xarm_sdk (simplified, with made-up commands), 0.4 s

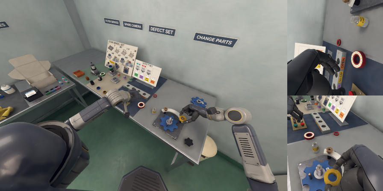R 457 -105 1011, -25 46 -85, 88 47 -1, 22, tips 15 20 124, 15 69 126, 6 45 62, -10 43 56, -22 42 51. L 513 237 989, 42 38 -82, -67 74 0, 35, tips 15 -22 125, 24 -72 125, 7 -72 125, -10 -40 66, -21 -39 60. Base. Camera 109 25 1511, 65 21 -73, 31 -95 0
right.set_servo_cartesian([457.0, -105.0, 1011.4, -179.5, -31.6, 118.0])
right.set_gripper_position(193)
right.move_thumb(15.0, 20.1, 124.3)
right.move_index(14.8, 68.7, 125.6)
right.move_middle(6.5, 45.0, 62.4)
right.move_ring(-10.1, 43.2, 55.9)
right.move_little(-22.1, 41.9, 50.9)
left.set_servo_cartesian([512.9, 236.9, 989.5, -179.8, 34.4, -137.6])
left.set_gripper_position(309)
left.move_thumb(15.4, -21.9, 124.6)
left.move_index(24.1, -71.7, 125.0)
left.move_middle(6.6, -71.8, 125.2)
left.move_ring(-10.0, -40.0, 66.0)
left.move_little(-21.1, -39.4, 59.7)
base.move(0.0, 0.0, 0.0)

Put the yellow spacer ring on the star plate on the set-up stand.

right.set_servo_cartesian([473.5, -61.3, 995.5, -180.1, -31.5, 113.7])
right.set_gripper_position(56)
right.move_thumb(17.0, 40.1, 119.8)
right.move_index(17.7, 49.4, 120.5)
right.move_middle(6.5, 45.1, 62.3)
right.move_ring(-10.2, 42.8, 55.8)
right.move_little(-21.5, 41.1, 50.7)
left.set_servo_cartesian([512.8, 236.8, 989.2, -179.9, 34.5, -137.6])
left.move_thumb(15.3, -22.0, 124.6)
left.move_middle(6.6, -71.9, 125.2)
left.move_ring(-10.1, -39.5, 65.2)
left.move_little(-20.8, -39.4, 59.9)
